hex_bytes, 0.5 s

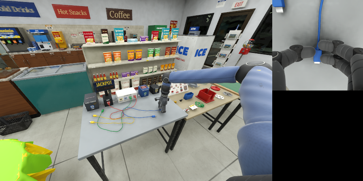R 254 674 653, 1 100 -3, 0 3 100, 7, tips 0 -16 159, 15 10 161, -15 16 160. Base. Head -14 33. Camera 686, 0 55 83, 100 0 0

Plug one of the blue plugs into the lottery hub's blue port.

8CC7E349C60F7B35C3FFF800800800800800800800800800800800800800800
